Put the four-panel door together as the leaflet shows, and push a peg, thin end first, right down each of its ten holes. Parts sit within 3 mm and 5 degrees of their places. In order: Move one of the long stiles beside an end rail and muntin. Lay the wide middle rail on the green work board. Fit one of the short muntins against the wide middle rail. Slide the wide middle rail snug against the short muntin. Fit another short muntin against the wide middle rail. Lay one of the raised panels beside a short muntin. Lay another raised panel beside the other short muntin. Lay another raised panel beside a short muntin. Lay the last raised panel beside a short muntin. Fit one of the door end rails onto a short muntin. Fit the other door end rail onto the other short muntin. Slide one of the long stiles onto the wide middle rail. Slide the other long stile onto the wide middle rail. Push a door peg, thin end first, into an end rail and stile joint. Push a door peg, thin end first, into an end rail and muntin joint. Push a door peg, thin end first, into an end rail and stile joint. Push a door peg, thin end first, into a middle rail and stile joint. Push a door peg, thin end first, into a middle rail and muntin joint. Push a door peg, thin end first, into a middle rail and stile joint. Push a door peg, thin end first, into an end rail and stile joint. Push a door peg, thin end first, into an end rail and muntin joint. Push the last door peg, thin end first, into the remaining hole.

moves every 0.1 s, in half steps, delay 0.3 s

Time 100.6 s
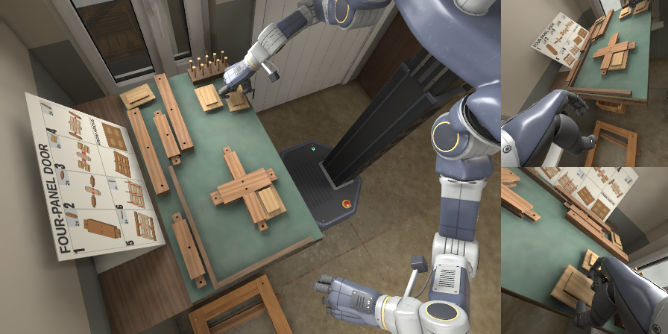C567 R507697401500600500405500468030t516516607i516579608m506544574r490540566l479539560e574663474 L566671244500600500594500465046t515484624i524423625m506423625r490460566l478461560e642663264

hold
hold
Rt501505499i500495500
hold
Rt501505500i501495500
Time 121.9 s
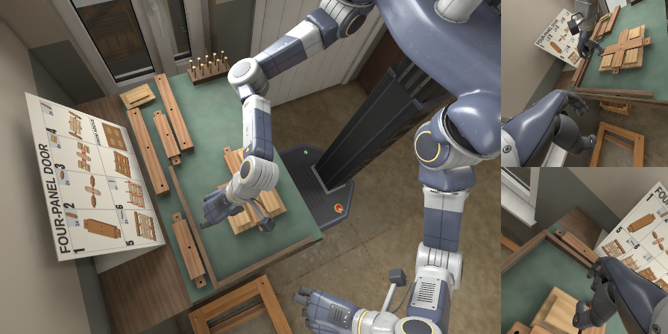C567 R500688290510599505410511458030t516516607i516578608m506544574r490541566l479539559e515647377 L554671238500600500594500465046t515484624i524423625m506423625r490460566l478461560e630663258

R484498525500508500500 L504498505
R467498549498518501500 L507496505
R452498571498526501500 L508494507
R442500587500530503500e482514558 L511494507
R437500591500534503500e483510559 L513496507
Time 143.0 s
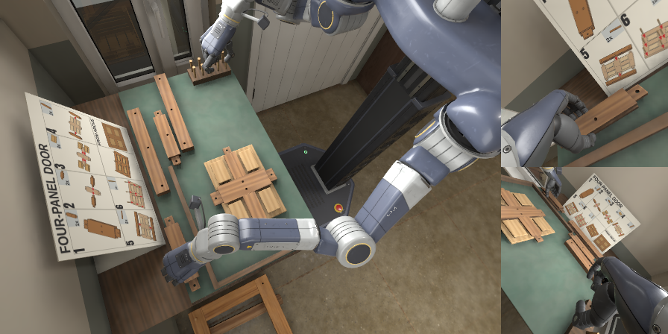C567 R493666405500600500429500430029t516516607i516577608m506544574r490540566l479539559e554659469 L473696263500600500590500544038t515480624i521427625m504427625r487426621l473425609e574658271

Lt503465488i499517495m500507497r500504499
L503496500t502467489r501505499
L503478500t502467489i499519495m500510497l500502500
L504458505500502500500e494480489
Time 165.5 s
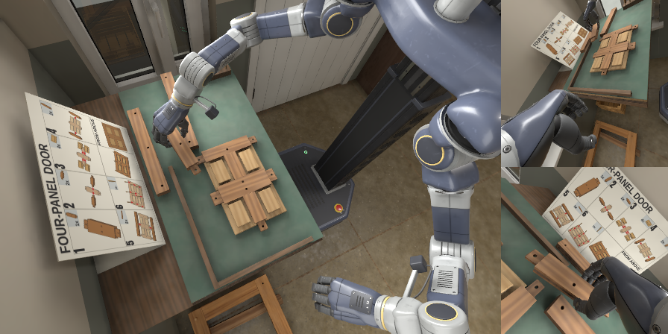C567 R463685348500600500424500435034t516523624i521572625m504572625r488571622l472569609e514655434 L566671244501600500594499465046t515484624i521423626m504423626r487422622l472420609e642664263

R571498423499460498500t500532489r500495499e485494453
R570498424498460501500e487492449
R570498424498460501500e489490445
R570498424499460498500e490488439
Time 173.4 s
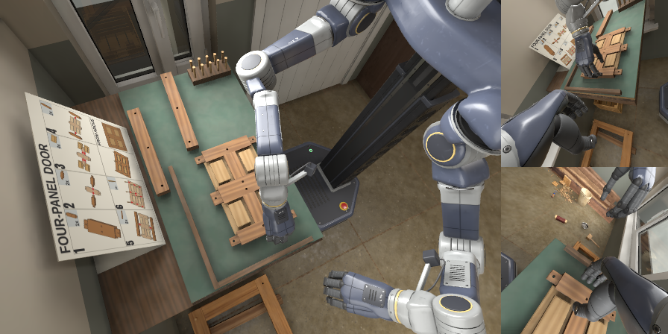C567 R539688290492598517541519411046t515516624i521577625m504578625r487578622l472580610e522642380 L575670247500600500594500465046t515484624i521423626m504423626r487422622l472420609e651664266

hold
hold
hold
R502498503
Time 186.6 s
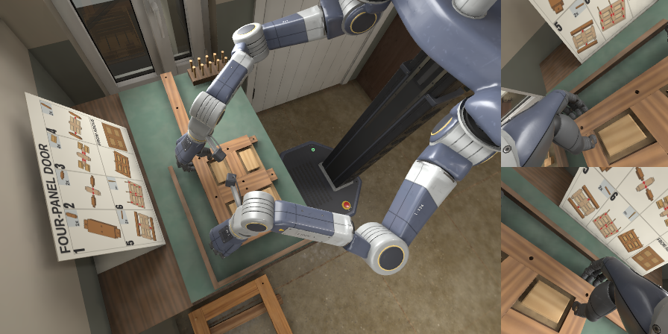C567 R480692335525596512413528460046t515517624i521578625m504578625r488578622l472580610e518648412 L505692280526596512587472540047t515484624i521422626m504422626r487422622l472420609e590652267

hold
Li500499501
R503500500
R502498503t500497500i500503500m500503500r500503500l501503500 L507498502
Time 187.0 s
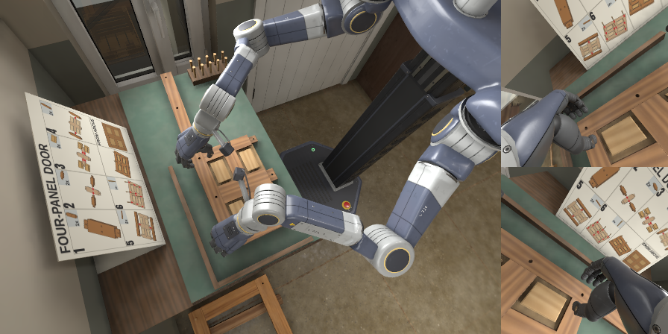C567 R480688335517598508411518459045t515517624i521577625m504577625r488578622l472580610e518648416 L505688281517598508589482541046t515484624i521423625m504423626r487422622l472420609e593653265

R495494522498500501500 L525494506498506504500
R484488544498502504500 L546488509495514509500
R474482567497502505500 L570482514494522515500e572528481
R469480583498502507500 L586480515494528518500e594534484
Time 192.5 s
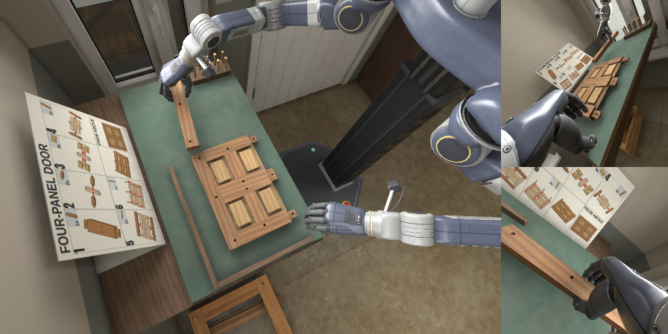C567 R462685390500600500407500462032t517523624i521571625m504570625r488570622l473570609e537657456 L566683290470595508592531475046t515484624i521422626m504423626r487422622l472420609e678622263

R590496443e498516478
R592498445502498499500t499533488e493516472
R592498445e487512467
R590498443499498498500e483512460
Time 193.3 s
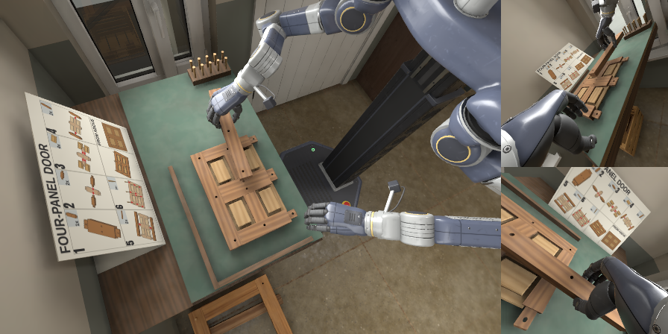C567 R502683364500600500408499461032t517523624i521571625m504570625r488570622l473570609e536663447 L566683290470595508592531475046t515484624i521422626m504423626r487422622l472420609e677619262

R589512445e489514422
R590514446t498532488e494512418 L500498500
R585514450499498498500e500510420
R561518464 L501500502
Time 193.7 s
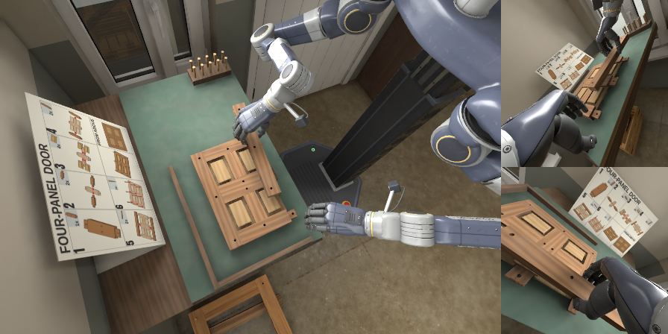C567 R519684353499600500409499460032t517523624i521571625m504570625r488570622l473570609e532666432 L566683290470595508592531475046t515484624i521422626m504423626r487422622l472420609e677619262

R535522480
R517514492
hold
hold
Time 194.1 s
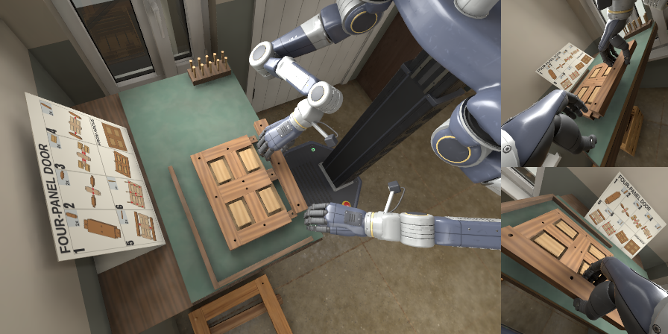C567 R539688340500600500409500458032t516523624i521570625m504570625r488571622l472570609e532669416 L566683290470595508592531475046t515484624i521422626m504423626r487422622l472420609e677619262

hold
R501498502
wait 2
R501506504500496500500
R501514504500492500500
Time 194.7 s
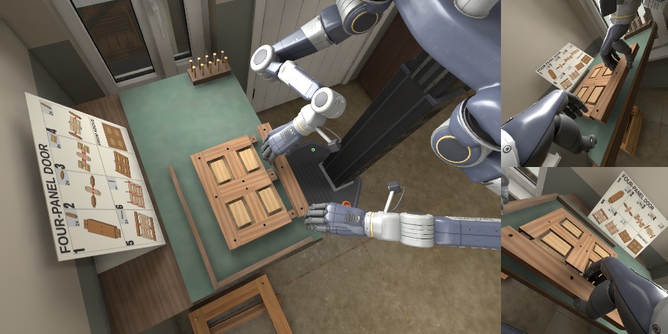C567 R541690339500600500409500458032t516523624i521570625m504570625r488571622l472570609e533670415 L566683290470595508592531475046t515484624i521422626m504423626r487422622l472420609e677619262

R502518503
R502522503
R500520503
R500516503
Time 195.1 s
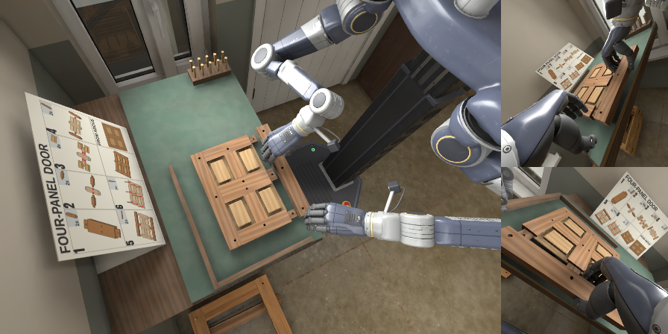C567 R541693339500600500411500455032t516523624i521570625m504570625r488571622l472570609e533670417 L566683290470595508592531475046t515484624i521422626m504423626r487422622l472420609e677619262

R501510502
Rm501491498r500494498l501499500
R501500502500498500500
hold
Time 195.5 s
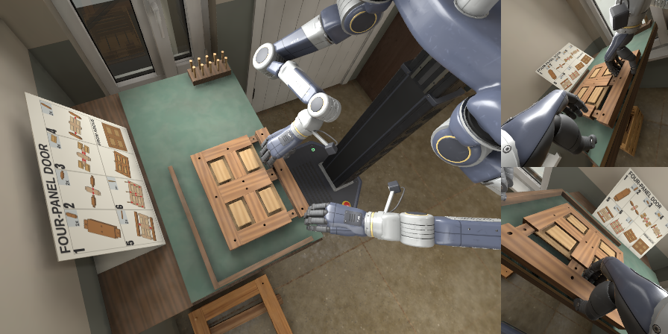C567 R541697339500600500411500455032t515523624i521570625m504570625r488571622l473570609e535671419 L566683290470595508592531475046t515484624i521422626m504423626r487422622l472420609e677619262

hold
Rt499517496i500491498m500496499r500497499 L495502517
R502498503500500503500t499500500i500499500m500499500r501500500 L488506533
R504492505492500516500t500499500i500501500m500501500r500501500l500502500 L484508538
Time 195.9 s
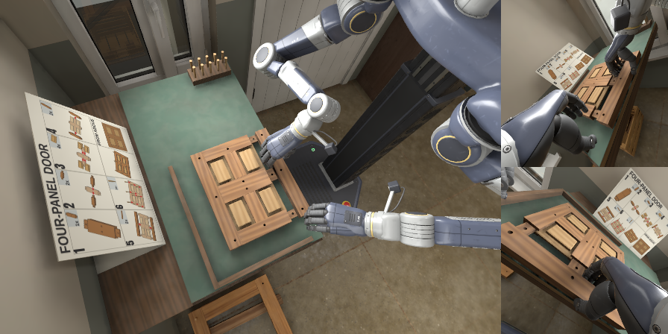C567 R541697339500600500411500454032t515523624i521570625m504570625r487571622l473570609e535672420 L566683290470595508592531475046t515484624i521422626m504423626r487422622l472420609e677619262

R508486507485500530500t500498500i500503500m500503500r500503500l500504500e492492506 L484508538
R511484507482500535500t500498500i500504500m500504500r500504500l500505500e488490504 L488504533
R509484508481496533500t500494500i500506500m500506500r500506500l500508500e488486507 L490504526
R498490520488482520500t500496500i500506500m500506500r500504500e474466544 L488506530
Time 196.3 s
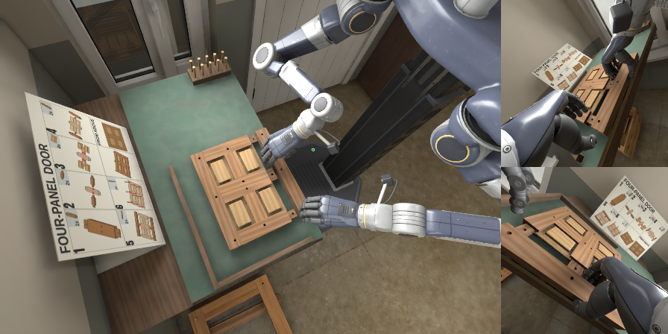C567 R541696339492600496411491455037t515520624i521572625m504571625r488572622l473570609e535672420 L563685296470595509592531475046t515484624i521422626m504423626r487422622l472420609e674625260

R488496533495466507500i500502500m500502500r500502500l499504500e459434586 L484508538
R482500545500454500500t499500500l499502500 L483508539
R481500551502448499500t500501500 L486510534
R484500551502448499500 L493518521
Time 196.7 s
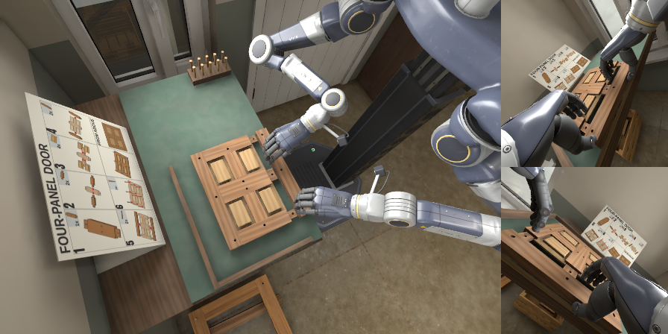C567 R541693341473595483420468449048t515515624i521579625m504578625r488578622l473579609e531667425 L560686303470595508592531475046t515484624i521422626m504423626r487422622l472420609e672640263

R487500548500452500500e507362605 L501526507e494506499
R490500539499460498500e515388573 L503526500e495490491
R490498526500472497500e515426544 L502522499e495492491
R487498510502486499500e507462518 L495512497
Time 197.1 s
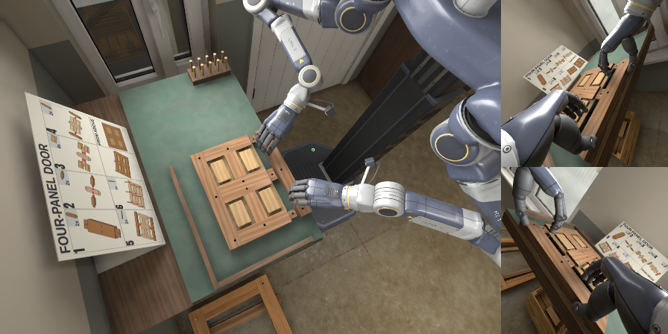C567 R537694352481595475445468423046t515516624i521578625m504577625r488578622l472580609e525642451 L557690309470595508592531475046t515484624i521422626m504423626r487422622l472420609e668652266

R486498498e497484500 L488502494
R487498493e493492495 L487498493
R485498491t499500500e494496492 L487498493
R484500492e494496492 L485500494
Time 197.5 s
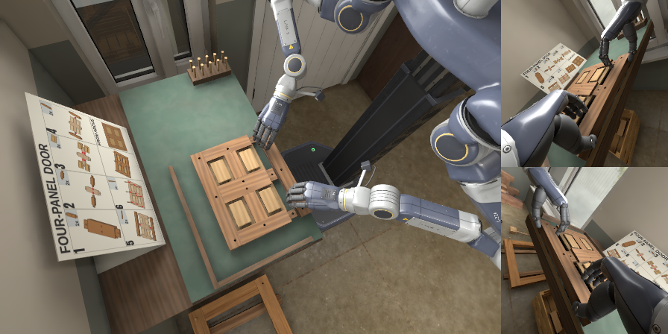C567 R535694356487595472459469414046t515516624i521578625m504577625r488578622l472580609e528624462 L557694308470595508592531475046t515484624i521422626m504423626r487422622l472420609e667651265

R485500494e494494492 L485500494t499499500
R485498494t499501500e494492492 L487498493
R487498493e493492491 L487498493
R488500494e494494492 L487500493
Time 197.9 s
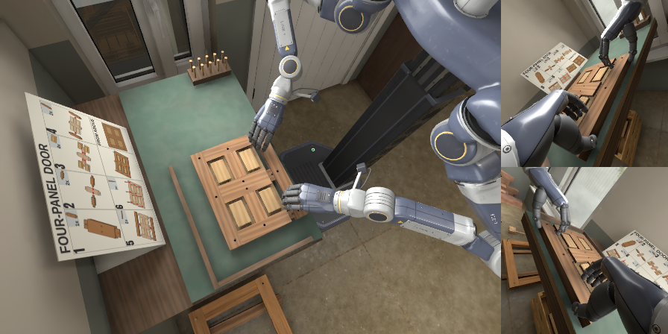C567 R532694354487595472459469414047t515516625i521578625m504577625r488578622l472580609e526623461 L554694307470595508592531475047t516484625i521422626m504423626r487422622l472420609e664651263

R486500496e496496495 L487500493
R486500496e495494494 L488498494
R491496495 L492498496499500498500
R496486498504500499500t499502499 L496488498498500494500t498498499
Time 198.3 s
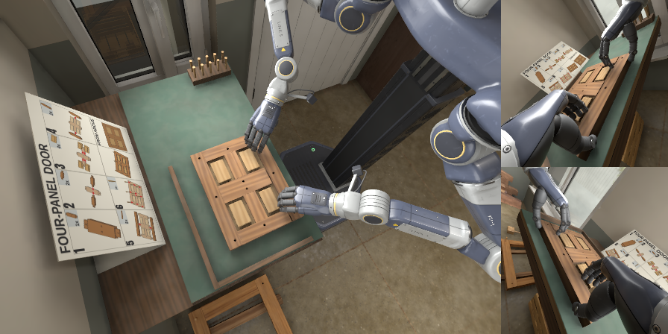C567 R528694353487595472459469414047t515516625i521578625m504577625r488578622l472580609e525621459 L550694305470595508592531475046t515484625i521422626m504423626r487422622l472420609e660651261

R500476500511500494500t498503499 L498476501497500490500t498497499
R502474499515500493500t498504499 L501472502494500487500
R503476498515500493500 L501476502496500485500
R504484499t500500501 L502484503497500490500t500500501
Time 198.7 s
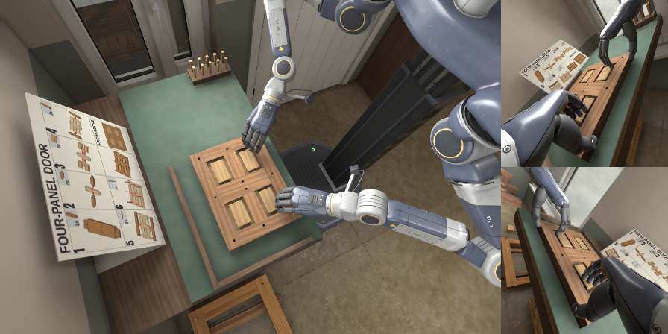C567 R526692352488596475459472413048t516514624i521578625m504577625r488578622l472580609e523618456 L548692304474596507593527475048t516486624i521422626m504423626r487422622l472420609e657651259

hold
R502498503
Rt501499500
hold
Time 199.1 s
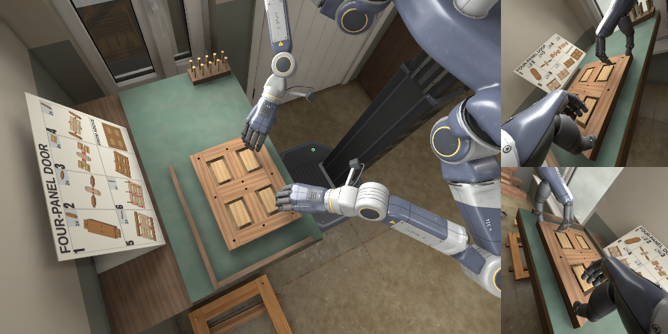C567 R527688352492598483458481411045t514517624i521578625m504577625r488578622l472580609e520602448 L549688304482598505595518474045t514483624i521422626m504423626r487422622l472420609e650647254

Rt500497500i501504501m500502500r500499500 L500500500
Rt500488501i501512502m501509501r500485494l501493500
Rt500479500i502522500m502519501r501467476l504473492
Rt500476498i502521498m502524500r502466457l507460471
Rt500483498m502519499r500479455l505469455
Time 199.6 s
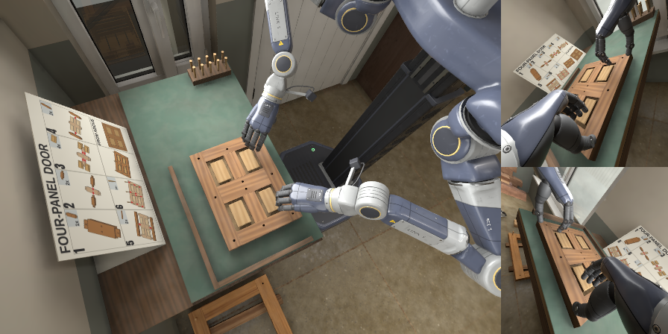C567 R527688352492598483458481411046t515516625i521578625m504577625r488578622l472580609e520602448 L549688304482598505595518474046t514483625i521422626m504423626r487422622l472420609e650647254

Ri501507498r500496473l502488465
Rr501502490l500500480
Rr500501496
Rr501500498
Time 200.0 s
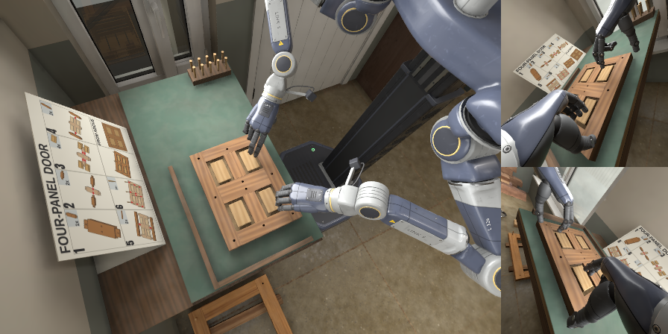C567 R527688352492598483458481411096t515491624i523603625m506602626r489540579l479539580e520602448 L549688304482598505595518474045t514483625i521422626m504423626r487422622l472420609e650647254

Re502514509
Rr500499499l501500499e505532522
Re508546529
Re511552530
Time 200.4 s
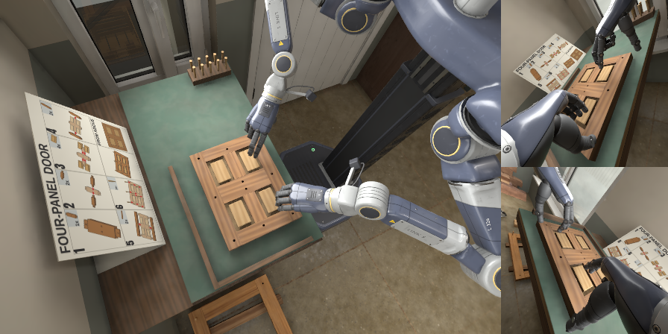C567 R527688352492598483458481411096t515488623i524606624m507606626r490541568l478539560e520602448 L549688304482598505595518474045t514483625i521422626m504423626r487422622l472420609e650647254

Rr500500499e514556530
Re517560528
Re518560526
Re520560522
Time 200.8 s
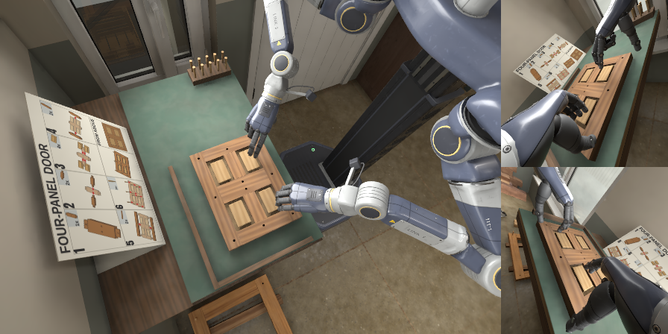C567 R527688352492598483458481411096t515488623i524606624m507606626r490540567l479539560e522611454 L549688304482598505595518474045t514483625i521422626m504423626r487422622l472420609e650647254

Re524564517
Re527566514
Re531570513
Re535572508
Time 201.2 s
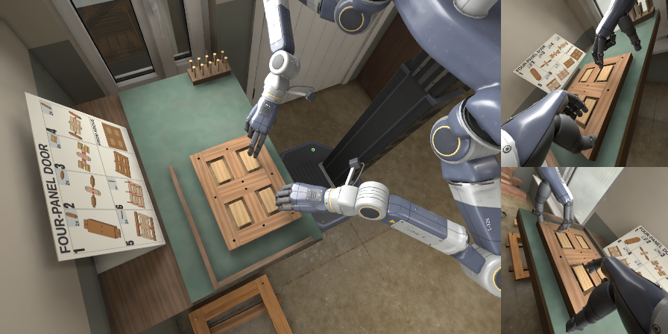C567 R527688352492598483458481411096t515488623i524606624m507606626r490540566l479539559e526625460 L549688304482598505595518474045t514483625i521422626m504423626r487422622l472420609e650647254

Re537572504
Re540572499
Re543572494
Re544570488
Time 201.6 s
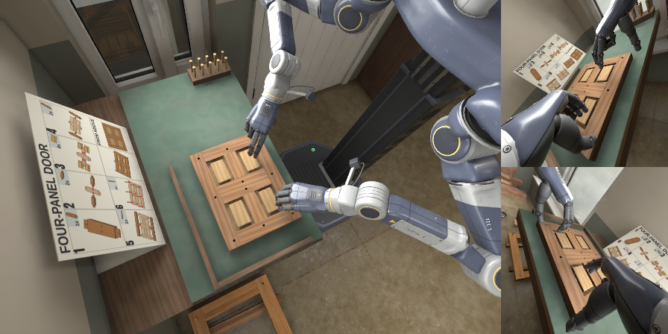C567 R527688352492598483458481411096t515488623i524606624m507606626r490540566l479539559e533640463 L549688304482598505595518474045t514483625i521422626m504423626r487422622l472420609e650647254

Re548570483
Re553570476
Re552566472
Re552562466
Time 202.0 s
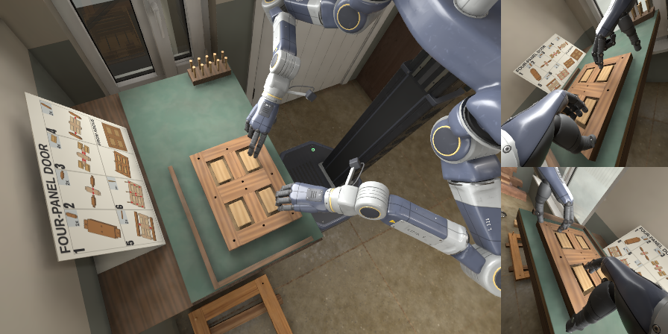C567 R527688352492598483458481411096t515488623i524606624m507606626r490540566l479539559e542656462 L549688304482598505595518474045t514483625i521422626m504423626r487422622l472420609e650647254

Re554560459
R497496505502498499500t500512502i500488502m500493500e541540468 L503498498
R487490518502496499500t500517502i500484502m500489500e511506494 L506494488
R473486534504492499500t500515501i500486501m500489500e486480521 L510492477499502498500
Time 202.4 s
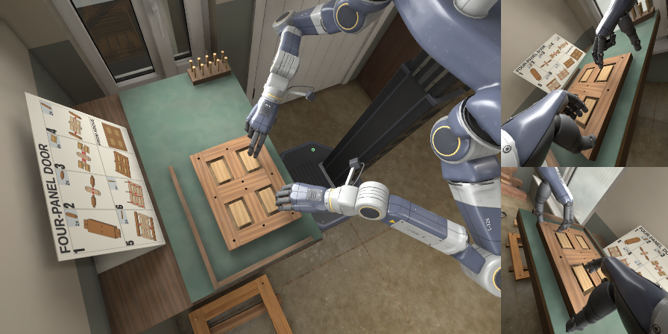C567 R527688352492598483458481411096t515488623i524606624m507606626r490540566l479539559e554671456 L549688304482598505595518474045t514483625i521422626m504423626r487422622l472420609e649648254

R460484550506490498500t500510500i500490500m500489500e475464536 L511488466499502496500
R454482557506488498500t500509500i500491500m500488500e477458539 L514486456499502496500
R451486560508486497500t500513500i500490500m500488500 L515486452499502496500
R449492561508486497500i500490500m500488500 L516484449499502496500
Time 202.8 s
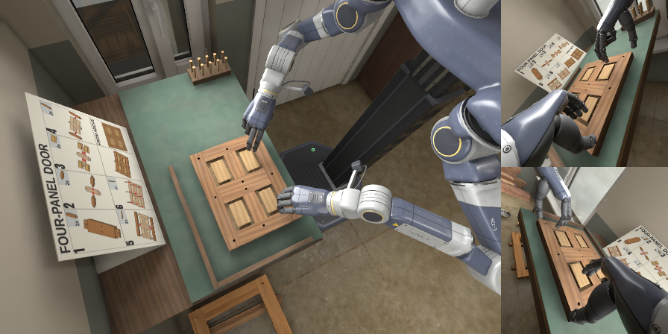C567 R523686356493599484461483410075t515503625i524591626m507596626r490540566l479539559e558674454 L550687301483598504595518473045t514483625i521422626m504423626r487422622l472420609e651644253

R447496562506486498500t500509500i500489500m500488500 L516484449499502496500
R450496563507486499500t500509500i500487500m500488500 L517484448499502496500
R449492561507486499500t500510500i500493500m500488500 L517484448499502496500
R449490561509486498500t500504499i500494499m500494499 L517484448499502496500
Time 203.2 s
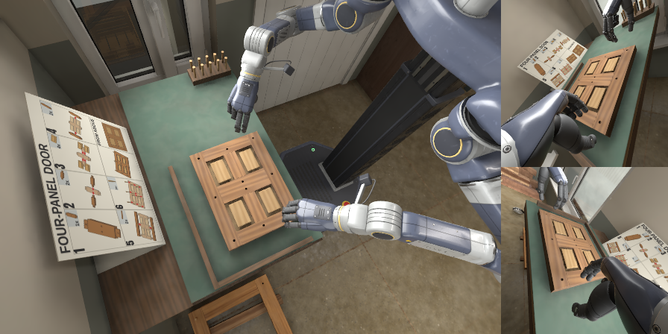C567 R514684368496599489469488406052t515514625i524580626m507583626r490540566l479539559e554666463 L552684292486599504595515472045t514483625i521422626m504423626r487422622l472420609e657633252

R449490561509486498500t500505499m500495499e476462514 L516486449498502494500
R449490561507486499500t501505499i500495499e477464513 L516484449498502494500
R449490561507488499500t500501500i500499500e479468509 L516484449499502496500
R452490561504492499500t501505499i500497500m500498500e481472505 L517484448498502497500
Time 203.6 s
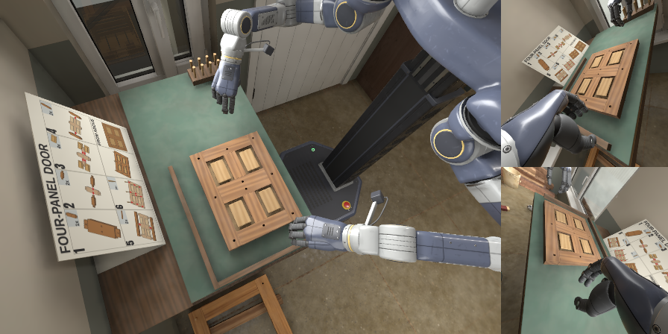C567 R502682382498600494479493402027t515526625i524568626m507568626r490540566l479539559e551659467 L556681280489599503595511470045t514483625i521422626m504423626r487422622l472420609e662628253

R452490561503494500500t501513496i499493498m499493498r500500497l500500498e484474505 L517484448498502497500
R450490563t500499500i500501500m500501500r501500500l500500501 L516484449499502496500
R449488561r500500501l500500501 L516484449498502494500
R454490557 L516484449498502494500e498490497
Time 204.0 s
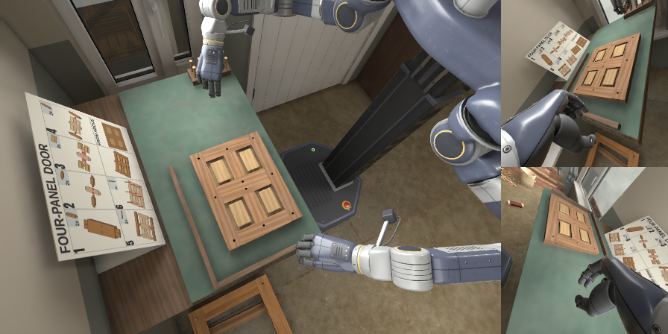C567 R489680397500600499489499401019t515529624i524564625m507564625r490540566l479539559e547652469 L560677267493600502595507469045t514483625i521422626m504423626r487422622l472420609e664626254

R462490548m500501501 L516486449499502496500e498488497
R470492539t500499501 L517486453499502496500e493486495
R473494534 L514488460498502497500
R478498530 L511490468498502497500
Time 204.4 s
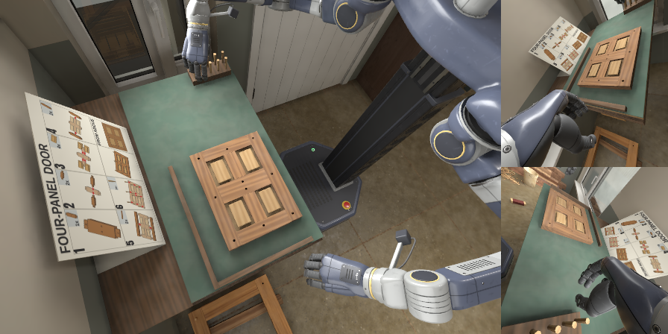C567 R478678411500600499491499400020t515530624i524564625m506565625r490540566l479539560e543647469 L563674255497600501594503467045t514483625i521422626m504423626r487422622l472420609e665625254

R483504524 L508492478
R488508514 L506496488
L503498495
R500500503
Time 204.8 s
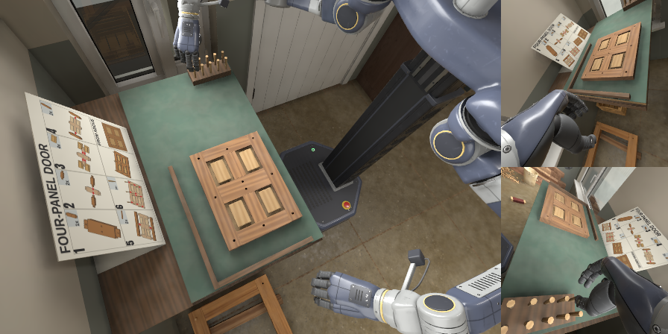C567 R471677419500600499491499400021t515528625i524565625m506565625r490540566l479539560e541644469 L566671246499600500594501465045t514483625i521422626m504423626r487422622l472420609e664623253

R502500503 L502498499
hold
hold
hold
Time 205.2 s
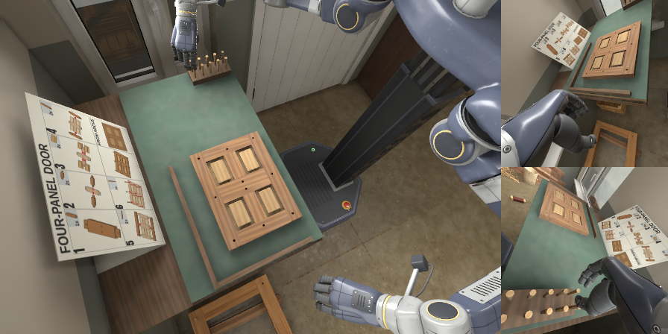C567 R470678420500600500491500400021t515529625i524565625m506565625r490540566l479539560e540644468 L566671244500600500594500465045t514483625i521422626m504423626r487422622l472420609e664623253

R503504500
R503508500
R501514502
R501518502e500500500
R500520500
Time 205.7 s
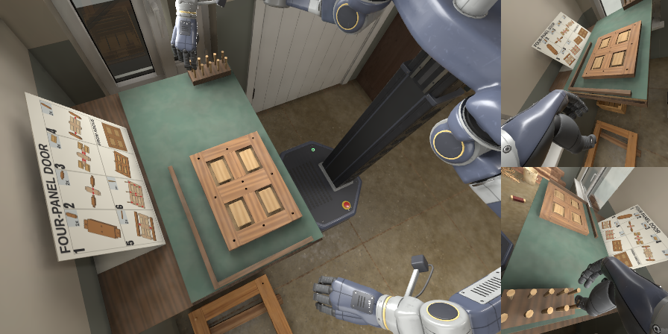C567 R470679420500600500491500400021t515529625i524565625m506565625r490540566l479539560e540644468 L566671244500600500594500465045t514483625i521422626m504423626r487422622l472420609e664623253

R501518502
R503512500
R503504500
hold
